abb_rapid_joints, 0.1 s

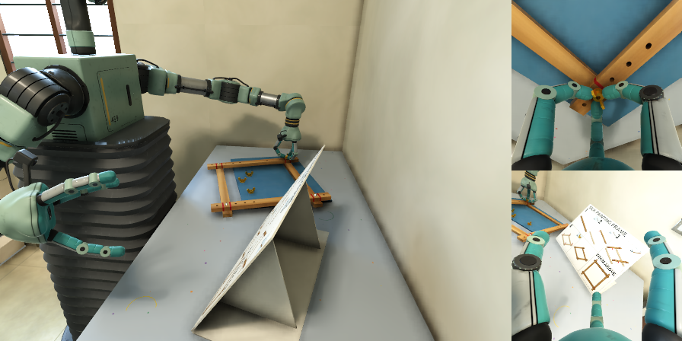R joints -36 27 64 132 -82 71 -156, 295 -396 244, 86 50 -7, 50 -86 -4, 142, tips 0 -82 147, 71 41 147, -71 41 147. L joints 76 37 -82 48 -130 104 158, 605 393 40, -6 0 -100, -100 -1 6, 15, tips 0 18 133, 13 -7 132, -12 -7 132. Torso joints 382. Base. Camera 583 -795 500, -9 91 -41, 99 11 1
T_ROB_R: MoveAbsJ [-35.6,27.3,64.2,131.9,-82.4,71.0,-155.5], vmax, fine, tool0;
T_ROB_R: g_MoveTo 142.1;
T_ROB_R: Set_thumb [0.0,-81.8,146.7];
T_ROB_R: Set_index [70.7,40.8,146.7];
T_ROB_R: Set_middle [-70.7,40.8,146.7];
T_ROB_L: MoveAbsJ [76.4,37.2,-82.1,47.8,-129.6,103.8,158.2], vmax, fine, tool0;
T_ROB_L: g_MoveTo 14.6;
T_ROB_L: Set_thumb [0.0,17.6,132.8];
T_ROB_L: Set_index [13.2,-6.6,132.2];
T_ROB_L: Set_middle [-11.8,-6.6,132.0];
Set_torso [382.1];
Set_base [0.0,0.0,0.0];

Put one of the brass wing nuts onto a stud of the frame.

T_ROB_L: MoveAbsJ [76.5,36.8,-82.1,46.8,-129.5,103.7,157.6], vmax, fine, tool0;
T_ROB_L: g_MoveTo 0.0;
T_ROB_L: Set_thumb [0.0,10.5,127.9];
T_ROB_L: Set_index [5.0,-0.8,126.0];
T_ROB_L: Set_middle [-3.8,-2.8,126.2];
Set_base [-0.1,0.1,0.0];
